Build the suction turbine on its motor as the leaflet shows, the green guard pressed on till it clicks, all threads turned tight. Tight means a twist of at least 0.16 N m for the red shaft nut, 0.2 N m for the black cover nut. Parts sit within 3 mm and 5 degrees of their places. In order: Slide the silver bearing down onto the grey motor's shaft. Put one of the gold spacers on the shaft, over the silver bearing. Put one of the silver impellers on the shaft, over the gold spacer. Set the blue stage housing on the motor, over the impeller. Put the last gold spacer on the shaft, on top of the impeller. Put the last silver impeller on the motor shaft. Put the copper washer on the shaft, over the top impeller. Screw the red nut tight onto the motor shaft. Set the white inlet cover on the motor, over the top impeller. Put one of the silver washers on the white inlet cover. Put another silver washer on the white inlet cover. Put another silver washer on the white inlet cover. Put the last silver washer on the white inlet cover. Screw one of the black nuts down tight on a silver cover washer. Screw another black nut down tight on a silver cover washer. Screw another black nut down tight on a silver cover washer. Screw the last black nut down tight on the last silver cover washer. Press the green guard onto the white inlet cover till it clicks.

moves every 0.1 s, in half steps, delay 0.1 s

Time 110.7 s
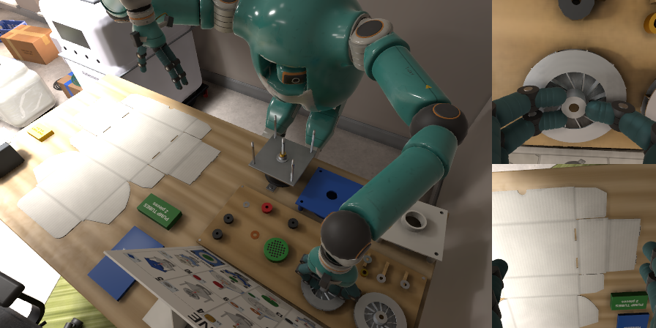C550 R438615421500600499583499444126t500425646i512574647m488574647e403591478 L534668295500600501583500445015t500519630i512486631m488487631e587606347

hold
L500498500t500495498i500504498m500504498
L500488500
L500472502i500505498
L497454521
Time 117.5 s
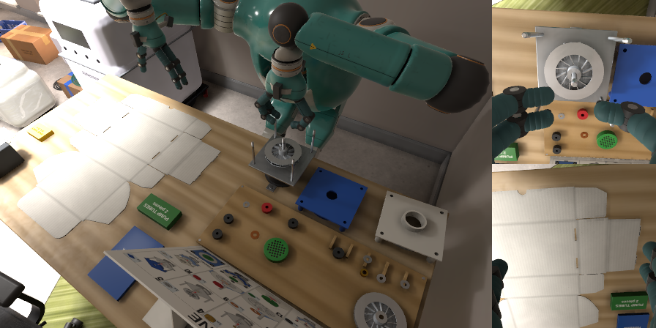C550 R438615421500600499583499444126t500425646i512574647m488574647e403591478 L517625375501600502583500445034t500526630i512475631m488475631e585584350

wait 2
Lt500503502i500496502m500497502
Lt500521509i500479510m500479510
Lt500548509i500450510m500451510
Lt500564496i500434497m500434497
Lt500554487i500445487m500445487
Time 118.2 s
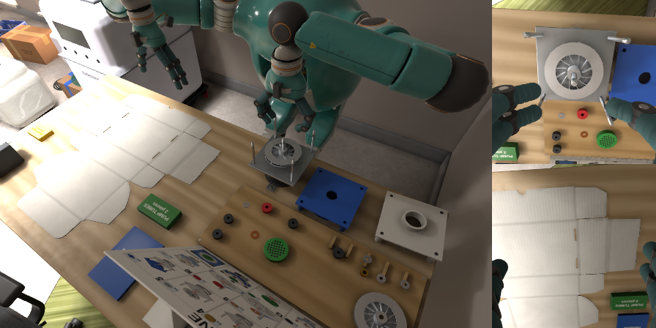C550 R438615421500600499583499444126t500425646i512574647m488574647e403591478 L517624375501600502583500445078t500548639i512453642m488453642e585584350

Lt500531486
hold
hold
hold
L511502490500520500500t500492507i500509505m500509505
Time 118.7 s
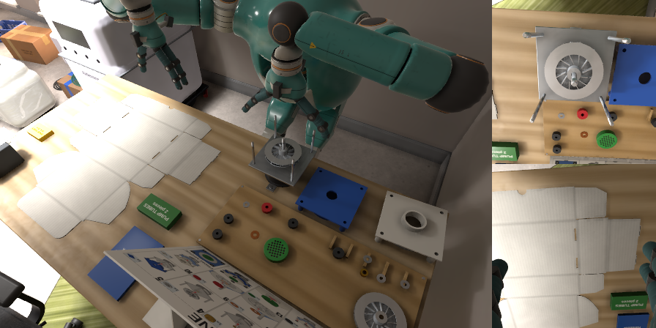C550 R438615421500600499583499444126t500425646i512574647m488574647e403591478 L517625375501600502583500445126t500602626i512398629m488398629e585584350

L525504476500540500500t500488510i500513508m500513508
L543508462500552500500t500488510i500512508m500513508
L559510449500562500500t500497502i500501500m500501500
L568512440500570500500t500493504i500505502m500505502e581510519
L568516438498576500500t500498502i500503502m500501501
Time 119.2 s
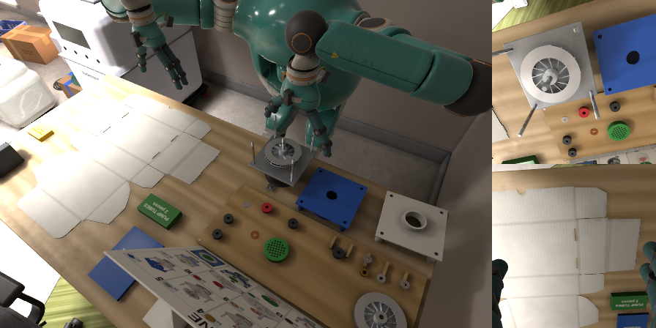C550 R438615421500600499583499444126t500425646i512574647m488574647e403591478 L526626367501600502557501418126t500590636i512410637m488410637e596587351

L563534445498578500500t500494504i500506504m500505503
L556554452500578500500t500492504i500507504m500506504
L541572464500576498500t500501499i500500501m500501501
L527584476498574498500i500498499
L520586481498566500500
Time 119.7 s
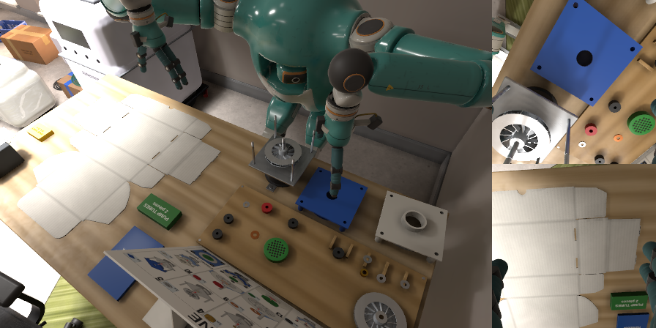C550 R438615421500600499583499444126t500425646i512574647m488574647e403591479 L542638353501600502488502401126t500583640i512416640m488415640e615591357

L516582486500556500500t500502499
L513562490500540500500
L507540493500524500500
L503520495
hold
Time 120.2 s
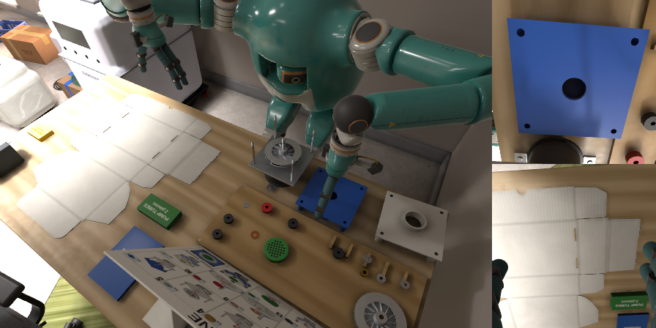C550 R438615421500600499583499444126t500425646i512574647m488574647e403591479 L547657349501600502446502416126t500588637i512414639m488414639e620596359

hold
hold
L500512500
L500526500e500498500
L500530502
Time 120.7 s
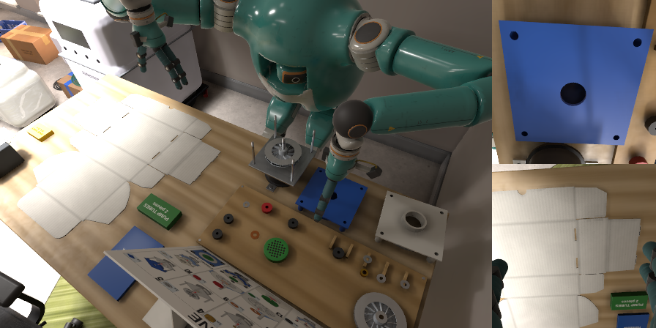C550 R438615421500600499583499444126t500425646i512574647m488574647e403591479 L547660349501600502445502416126t500588637i512414639m488414639e620596359

L500524502
L500520500
L500514500t500496503i500503503m500503503
L500510500i500504503m500504503
L500506500t500495503i500505503m500505503
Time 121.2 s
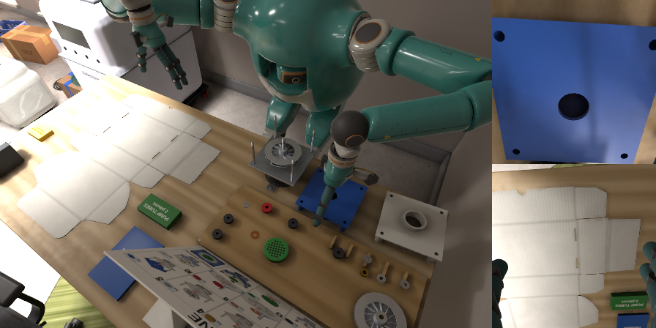C550 R438615421500600499583499444126t500425646i512574647m488574647e403591478 L547665349501600502445502416126t500586639i512414640m488414640e619597358

Lt500495503i500507504m500507504
Lt500496503
Lt500497502i500505503m500505503
Lt500496502i500505503m500505503
Lt500496502i500505502m500505502
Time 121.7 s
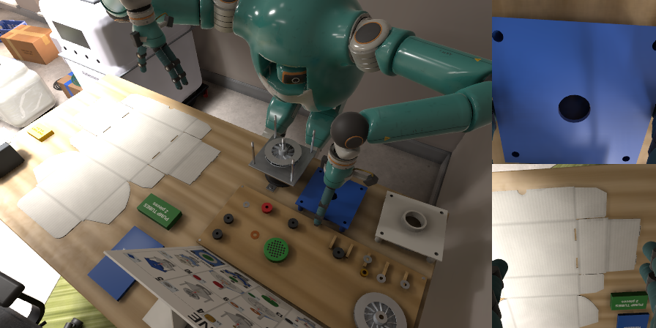C550 R438615421500600499583499444126t500425646i512574647m488574647e403591478 L547666349501600502445502416126t500580643i512423645m488422645e619597358

Lt500500499i500501500m500501500
Lt500494502i500505502m500506502
Lt500486505i500510504m500510504
Lt500482506i500515505m500514505
hold
Lt500481507i500516506m500516506
Li500516505
L500500500m500516505
L500492500
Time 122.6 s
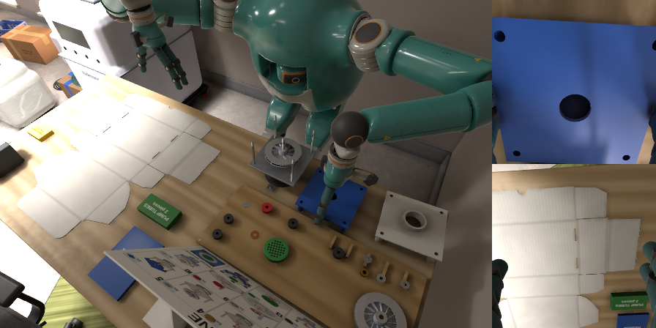C550 R438615421500600499583499444126t500425646i512574647m488574647e403591478 L547666349501600501445502416126t500577644i512425646m488425646e619597358

L500478500
L498452500
L500432500t500479507i500514505m500514505
L500422500
L500418500
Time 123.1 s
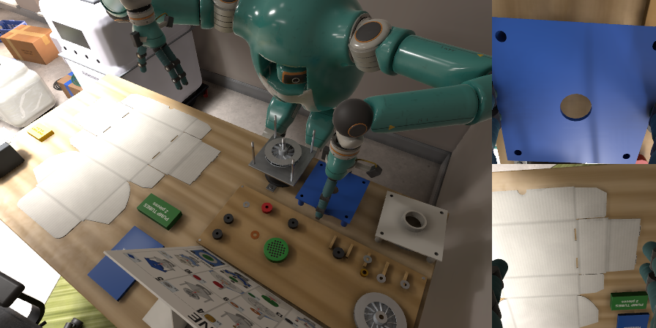C550 R438615421500600499583499444126t500425646i512574647m488574647e403591478 L546656349501600501445502416126t500578644i512426646m488426646e620594359

L500418500500500500500
L500418500
L500418500
L497422505
L478442519
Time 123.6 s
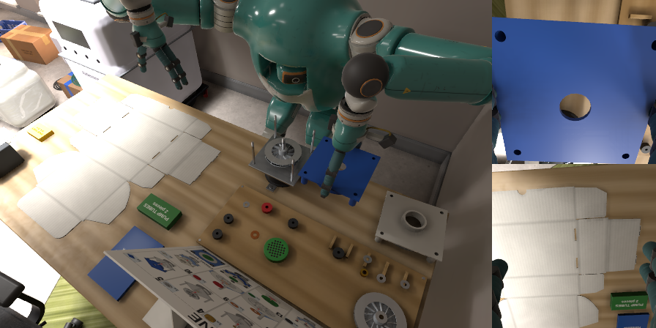C550 R438615421500600499583499444126t500425646i512574647m488574647e403591478 L546633349500600501445501417126t500578644i512425646m488425646e618590359

L457466536e456492478
L444484548
L439494555
L439500555
L439500553
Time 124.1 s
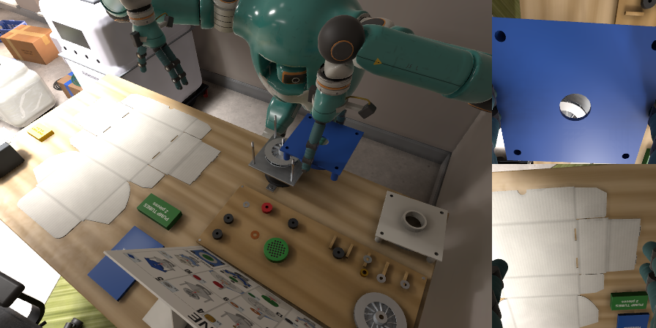C550 R438615421500600499583499444126t500425646i512574647m488574647e403591478 L535624359501600501445502417126t500578644i512425646m488425646e605588353

L439500553e431492483
L441500553e438474493
L453502541
L470502529
L484502514
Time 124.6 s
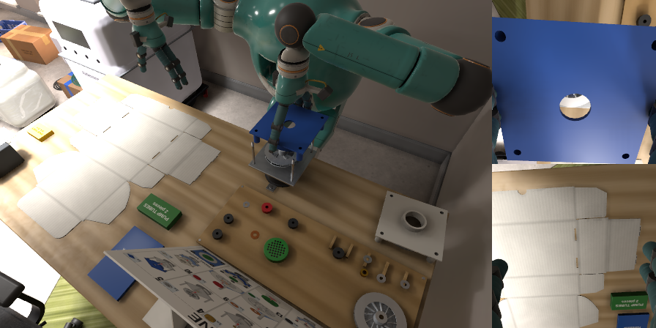C550 R438615421500600499583499444126t500425646i512574647m488574647e403591478 L519625373501600501445502417126t500578644i512425646m488425646e587585349

hold
hold
hold
hold
L502510500500500502500
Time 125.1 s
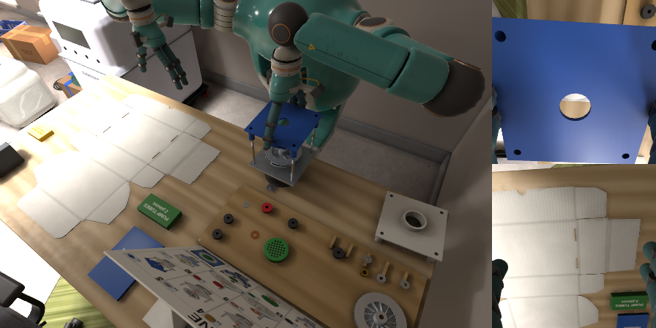C550 R438615421500600499583499444126t500425646i512574647m488574647e403591479 L517625375501600501445502417126t500578644i512425646m488425646e584585349

L502518502
L502516502
L500510500
L500508500
L500506500
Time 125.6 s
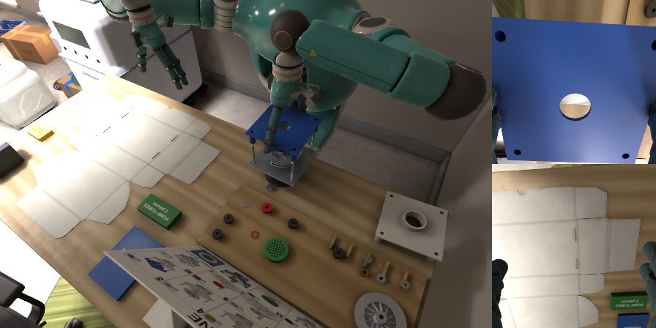C550 R438615421500600499583499444126t500425646i512574647m488574647e403591479 L518628375500600501445501416126t500578644i512425646m488425646e585587349

L500504500
hold
hold
hold
L500514500
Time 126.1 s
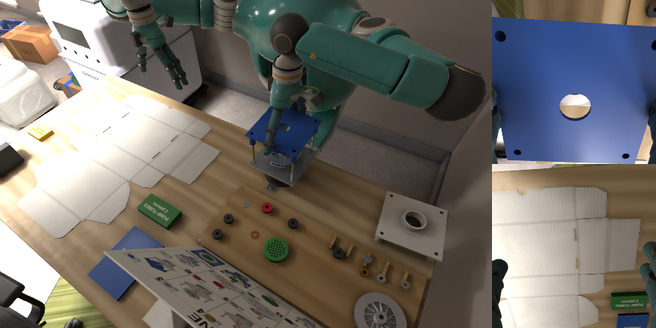C550 R438615421500600499583499444126t500425646i512574647m488574647e403591479 L518629375500600502445501417126t500578644i512425646m488425646e585588349

L500528500
L500540500
L500546500
L500550500e506518497
L500548500e506518497
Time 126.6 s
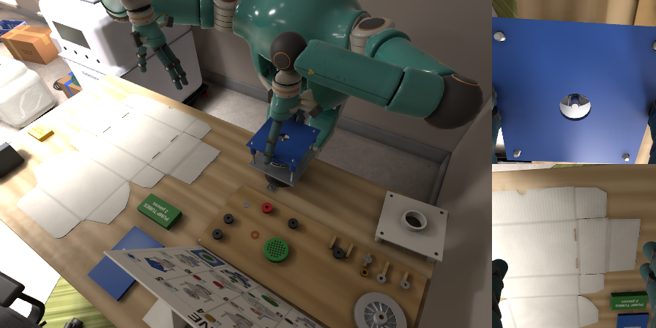C550 R438615421500600499583499444126t500425646i512574647m488574647e403591479 L518639375500600502445501417126t500578644i512425646m488425646e586592348

L500542500e502518498
L500534502e502514498
L500520500
L500510500t500484506i500511504m500511504
L500504500t500495502i500504501m500504501
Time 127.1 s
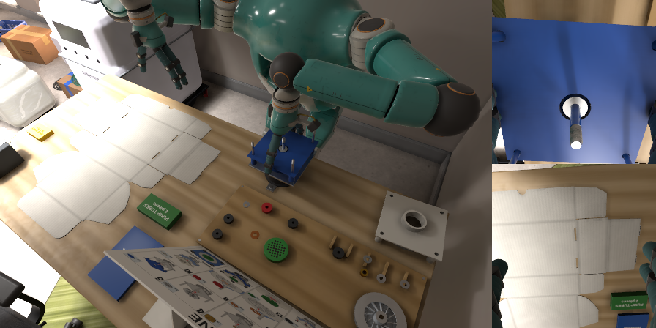C550 R438615421500600499583499444126t500425646i512574647m488574647e403591479 L518648375500600501445501416126t500578644i512425646m488425646e587596347

Lt500501500i500499500m500499500
Lt500502499i500498499m500498499
Lt500502498i500497498m500497498
Lt500503498i500497498m500497498
Lt500509493i500490493m500490493
Lt500508495i500492495m500492495
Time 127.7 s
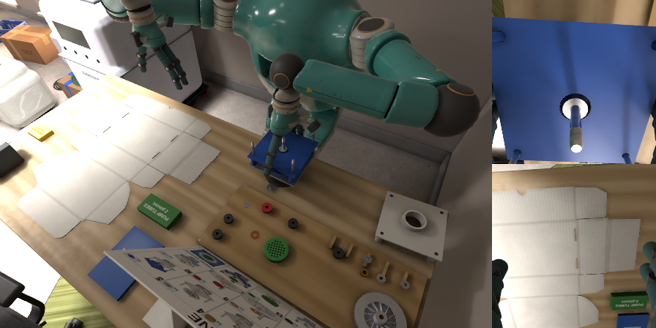C550 R438615421500600499583499444126t500425646i512574647m488574647e403591479 L518649375500600501445501417126t500581642i512422644m488421644e587596347

Lt500504497i500494496m500494496
hold
hold
hold
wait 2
L500486500
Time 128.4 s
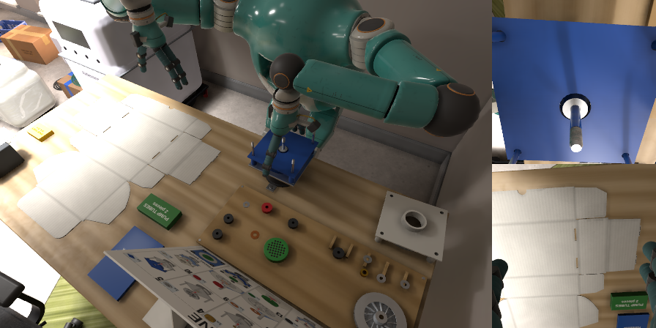C550 R438615421500600499583499444126t500425646i512574647m488574647e403591479 L518649375500600501445501416126t500588637i512413639m488413639e587596347

L500470500
L500450500
L500432500
L500424500
L500426500
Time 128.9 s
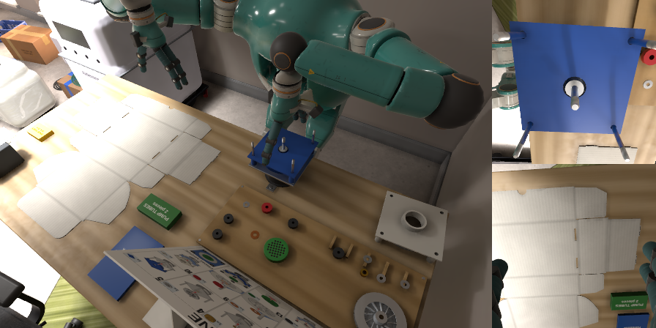C550 R438615421500600499583499444126t500425646i512574647m488574647e403591479 L518636375500600501445501417126t500588637i512413639m488413639e586592348

L500442500
L500462500e495480505
L500482500e501484504
Le502492502
hold
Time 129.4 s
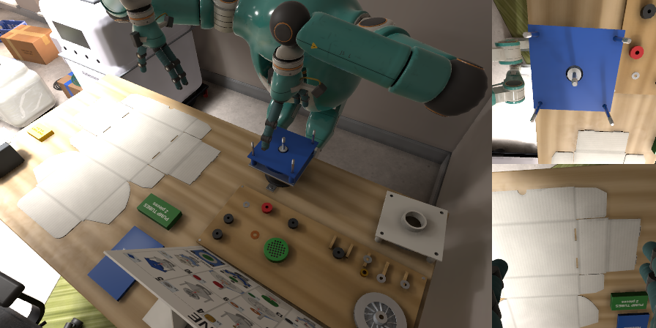C550 R438615421500600499583499444126t500425646i512574647m488574647e403591478 L518624375500600501445501417126t500588637i512413639m488413639e585585349

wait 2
Lt500498501i500502501m500502501
Lt500494504i500506504m500506504
Lt500490506i500510506m500510506
Lt500490507i500511507m500511507
Lt500493505
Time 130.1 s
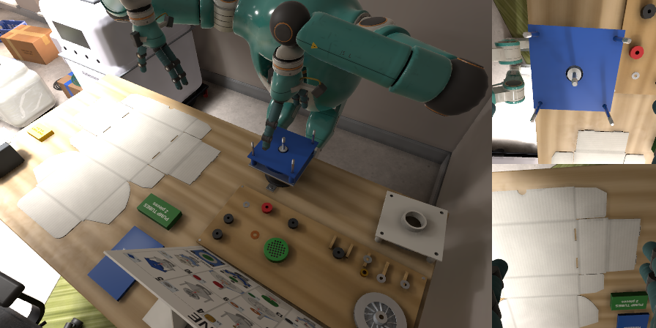C550 R438615421500600499583499444126t500425646i512574647m488574647e403591479 L518625375500600502445501417126t500582641i512418642m488418642e585585349

hold
Li500502501m500502501
Lt500499500
L500500500500498500500t500495500i500504500m500505500
L503500494500488500500t500488500i500512500m500512500
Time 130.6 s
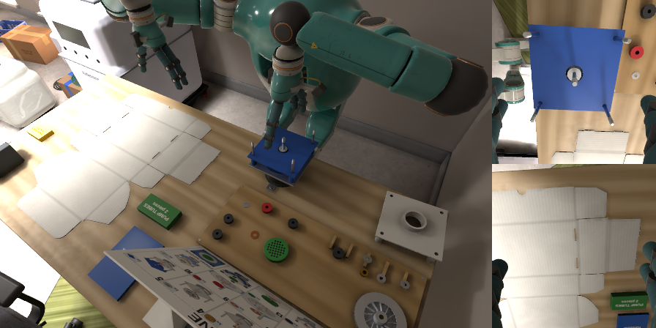C550 R438615421500600499583499444126t500425646i512574647m488574647e403591479 L518625375500600502445501417126t500575646i512426647m488426647e585585349

L508502485500478500500t500489500i500511500m500511500
L514502474500470500500t500491499i500510499m500510499
L519502463500466500500t500493499i500510499m500510499
L524504452500462500500t500494500i500511500m500511500
L529504445500460500500t500494500i500512500m500512500
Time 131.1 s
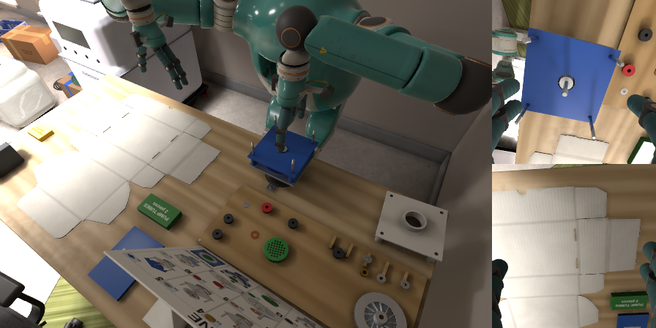C550 R438615421500600499583499444126t500425646i512574647m488574647e403591479 L521625370500600501464501407101t500560645i512442647m488442647e590585350

L530504443500456500500t500493500i500512497m500512497
L530504443500454500500t500492500i500512493m500512493
L530504443500452500500t500492500i500513486m500513486
L530504441500450500500t500492498i500512487m500512487
L530506441500448500500t500491494i500511491m500511491
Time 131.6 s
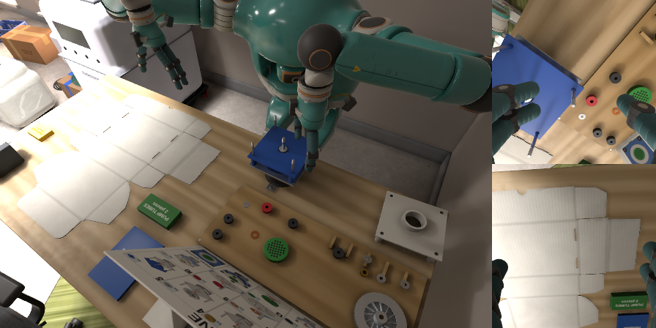C550 R438615421500600499583499444126t500425646i512574647m488574647e403591479 L529626354500600502506502400070t500550646i512463639m488463639e601586352

L530510443500446500500t500491491i500511497m500510497e526498511
L528516443500446500500t500489487i500506499m500506499e521498509
L527522446500446500500t500489489i500505500m500505500
L527530450500446498500t500491493i500504500m500504500
L526536452498446498500t500493498
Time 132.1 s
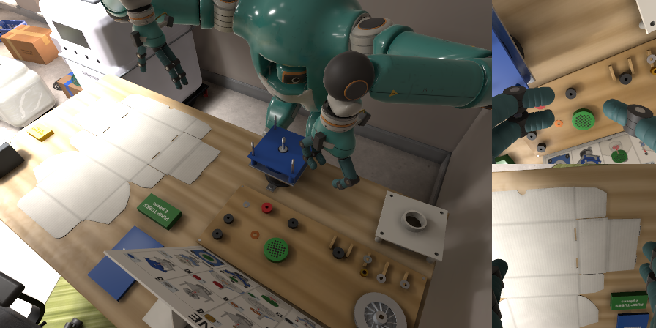C550 R438615421500600499583499444126t500425646i512574647m488574647e403591479 L537630338500600502555502417040t500533632i512476631m488476631e608587354

L524538454498446500500t500494500
L524540454500446500500t500494500m500501500
L524540454500448500500i500501499
L524540454500450500500t500494498i500503498m500503498
L524540454500452500500t500500499i500501500m500501500
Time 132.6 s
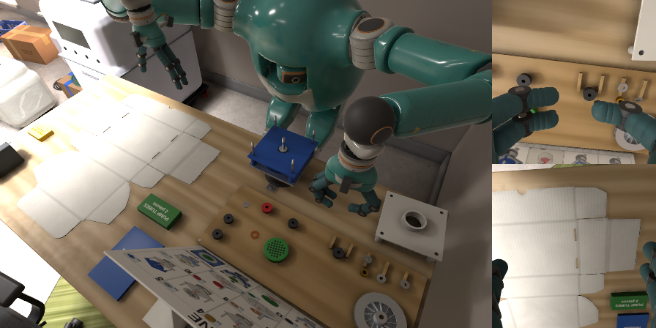C550 R438615421500600499583499444126t500425646i512574647m488574647e403591479 L543641325500600502589501455027t500523629i512479630m488479631e611590355

L524540454498454500500t500497498i500504499m500504498e502506500
L524542454498458500500t500501501i500499501m500499501e502506500
L524540454500460500500e497512496
L524540456500462500500e495514495
L522538456500466500500e493512495
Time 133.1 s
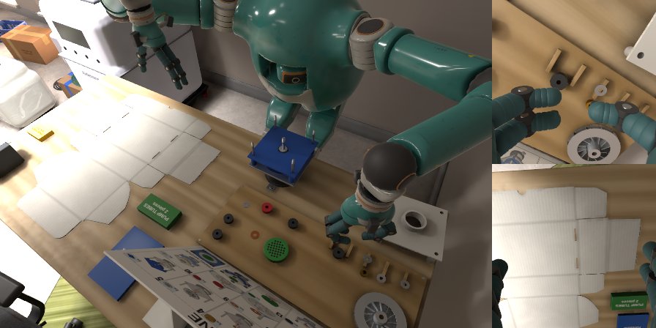C550 R438615421500600499583499444126t500425646i512574647m488574647e403591479 L550652312500600502600500497023t500521629i512481630m488481630e611593355

L519534463500474500500
L516528469498480500500
L513520476498488500500
L508514485
L503506494
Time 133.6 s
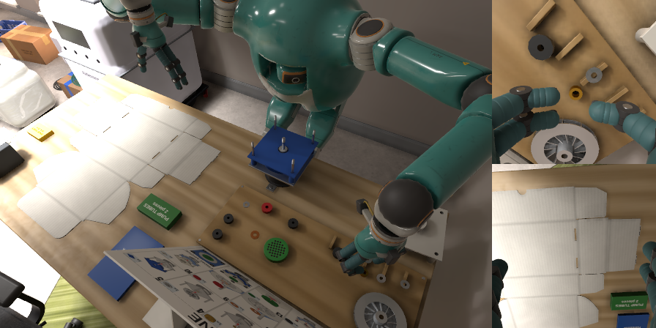C550 R438615421500600499583499444126t500425646i512574647m488574647e403591479 L555661303500600501598500520024t500522629i512480630m488480631e609596353

hold
hold
L500512500
L500526500
L500530500
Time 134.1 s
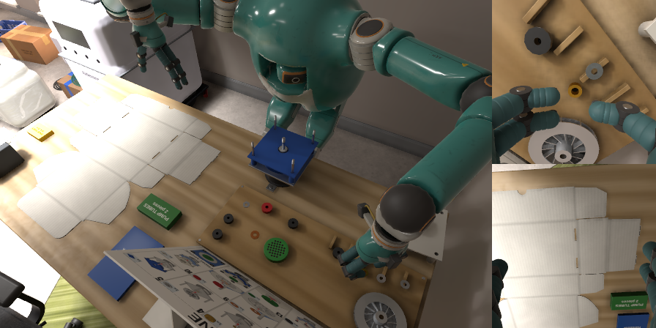C550 R438615421500600499583499444126t500425646i512574647m488574647e403591479 L556662302500600501598500520024t500522629i512480630m488480631e609597353

L500526500
L500520500
L500514500t500495500i500504500m500504500
L500508500i500505500m500505500
L500506500t500495500m500505500
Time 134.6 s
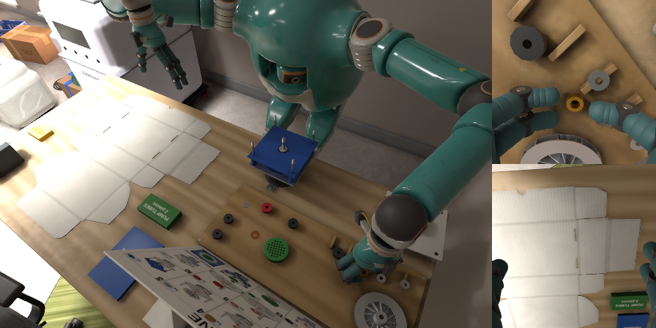C550 R438615421500600499583499444126t500425646i512574647m488574647e403591479 L556669302500600501598500520023t500521629i512481630m488480631e609599353

Lt500497500i500505500m500505500
Lt500498500i500505500m500505500
Lt500497500i500505500m500505500
Lt500497500i500505500m500505500
Lt500496500i500505500m500505500
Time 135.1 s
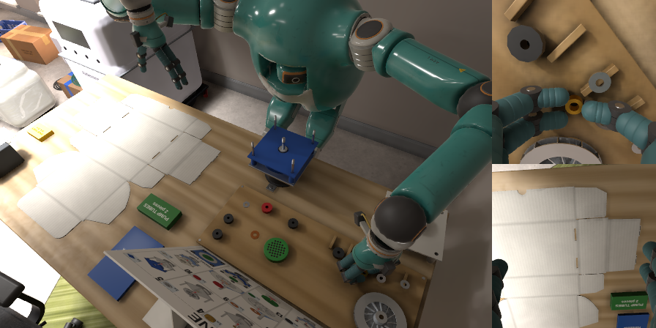C550 R438615421500600499583499444126t500425646i512574647m488574647e403591479 L556670302500600501598500520009t500515629i512488630m488488631e609600353

Lt500496500i500505500m500505500
Lt500500499i500501499m500501499
Lt500498498i500502498m500502498
L500500500
L500492500t500496498i500504498m500502499
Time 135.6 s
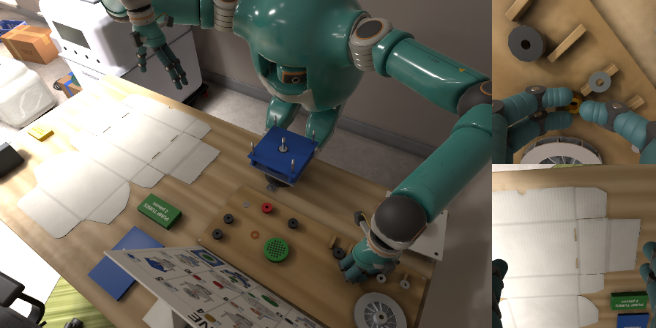C550 R438615421500600499583499444126t500425646i512574647m488574647e403591479 L556669302500600501598500520005t500513629i512491631m488492631e609600353

L498480500
L495464509500506500500
L487450524500512500500
L474444548500518498500
L463442570500522498500
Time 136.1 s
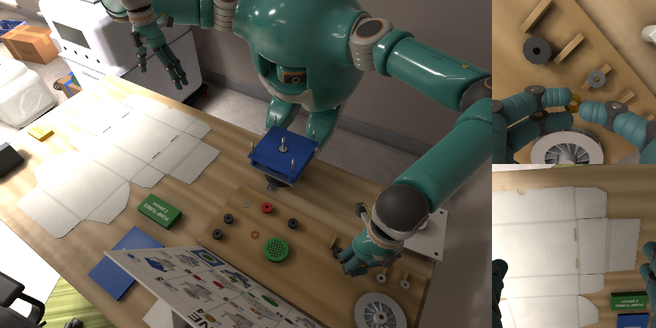C550 R438615421500600499583499444126t500425646i512574647m488574647e403591479 L554662304500600501599500515004t500513629i512490631m488492630e610597353

L459442579502524500500e505472507
L459444581502526500500
L457444583502530500500
L457444581502530500500
L457444581502530500500
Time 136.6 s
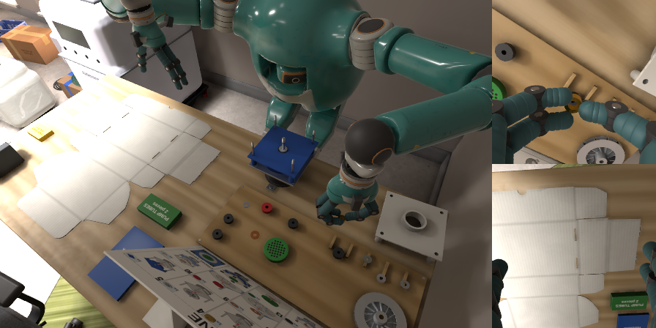C550 R438615421500600499583499444126t500425646i512574647m488574647e403591478 L543646325501600501600499491004t500513629i512490631m488492630e611591355

L455446581500532500500
L455452585500532502500
L454458587502530500500
L452472590502528500500e454482488
L450484592502524500500
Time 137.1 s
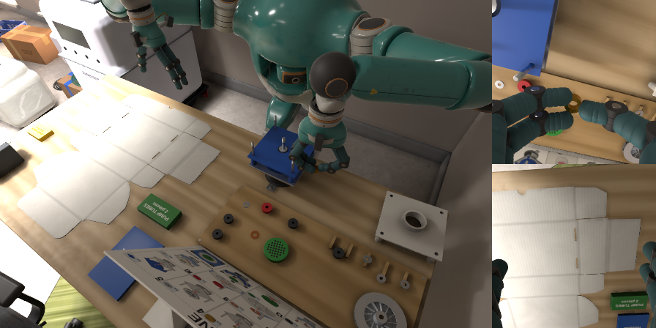C550 R438615421500600499583499444126t500425646i512574647m488574647e403591478 L531632349501600501592499462004t500513629i512490631m488492630e604587353

L452494592502522500500
L454500587502518500500t500497499i500505497m500500501
L463502568502512500500
L476502544
L489502522500502502500
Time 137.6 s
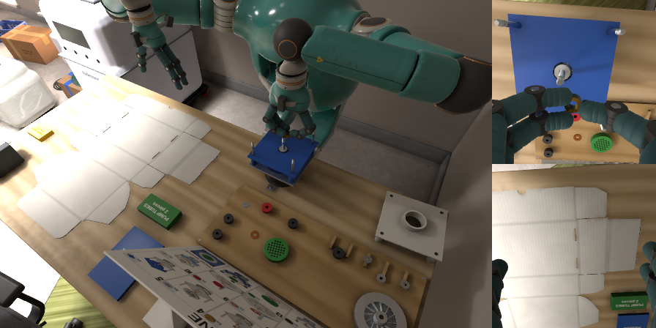C550 R438615421500600499583499444126t500425646i512574647m488574647e403591478 L519630372502600501584499445004t500513629i512490631m488492631e588585350

hold
hold
hold
L500510498
L502520498
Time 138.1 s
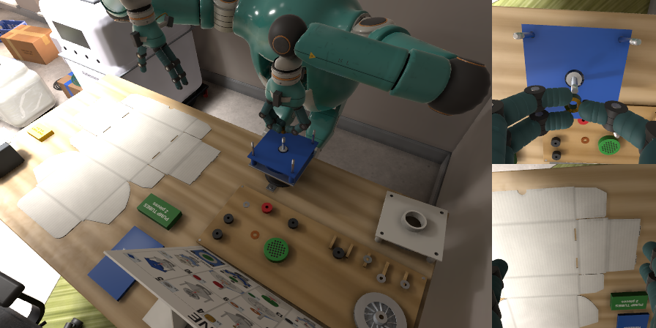C550 R438615421500600499583499444126t500425646i512574647m488574647e403591479 L517630375501600501583500445004t500513630i512490631m488492631e586585350

L502522498
L500520498
L500514500
L500510500
L500508500e504494501
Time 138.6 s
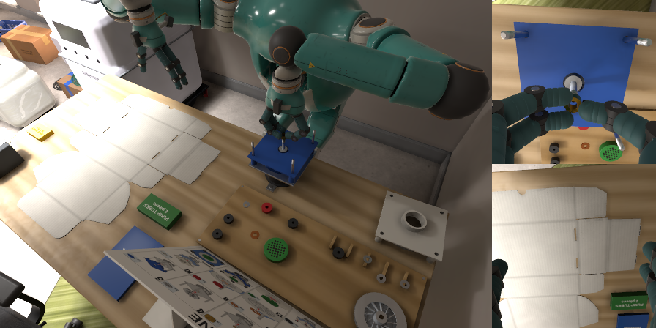C550 R438615421500600499583499444126t500425646i512574647m488574647e403591479 L518635375501600501583500445004t500513630i512490631m488492631e587587349

L500508500e502494502
Le502500500
hold
L500500500
hold
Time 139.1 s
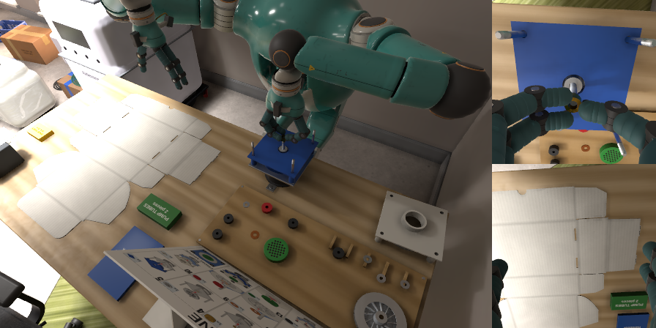C550 R438615421500600499583499444126t500425646i512574647m488574647e403591479 L518637375501600501583500445004t500513630i512490631m488492631e587587349

L500502500
L500516500
L500530500
L500536500
L500532500
L500522500
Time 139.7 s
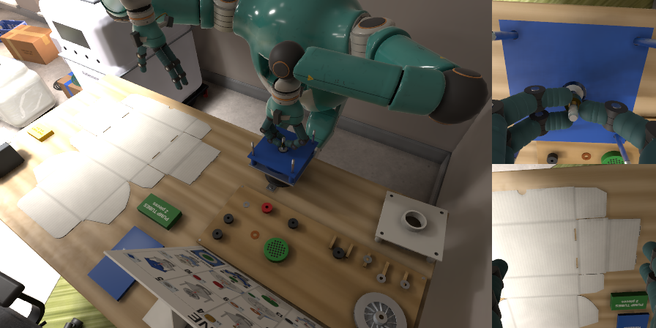C550 R438615421500600499583499444126t500425646i512574647m488574647e403591479 L518643375501600501583500445004t500513630i512490631m488492631e587589349

L500510500t500498499i500504497
L500504500t500499500i500501499
L500502500t500501500i500499500m500499500
Lt500502500i500498500m500497500
Lt500504500i500496500m500496500
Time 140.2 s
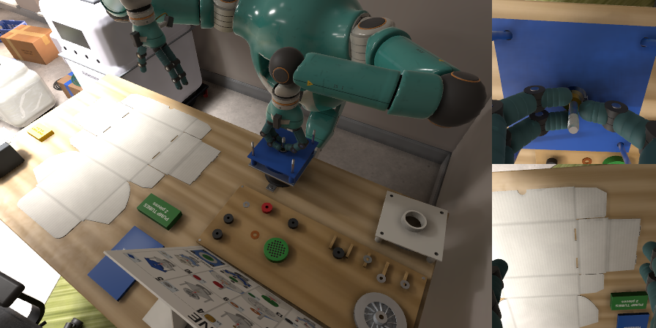C550 R438615421500600499583499444126t500425646i512574647m488574647e403591479 L518645375501600501583500445005t500513630i512490631m488492631e587591348

Lt500508500i500492500m500490500
Li500491500m500489500
hold
hold
hold
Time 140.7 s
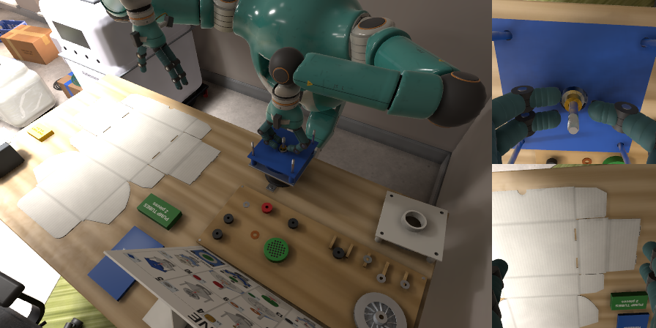C550 R438615421500600499583499444126t500425646i512574647m488574647e403591479 L518645375501600501583500445023t500521630i512480631m488480631e587591348

hold
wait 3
L500484500t500504500i500495500m500496500
L500462498
L503440494t500504500
L509430481
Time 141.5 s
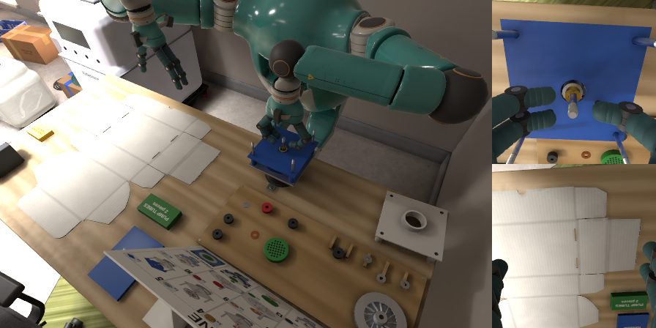C550 R438615421500600499583499444126t500425646i512574647m488574647e403591479 L518640374501600501583500445032t500525630i512476631m488476631e587589349

L521450449
L533478421
L541494405e554500513
L541500403
L539504406
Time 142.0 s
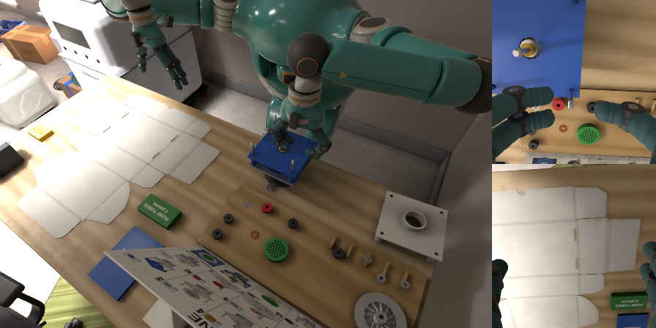C550 R438615421500600499583499444126t500425646i512574647m488574647e403591479 L526631356500600502583501445034t500526630i512475631m488476631e597586351

L539512406
L539522408
L538530410
L538534412
L536538412
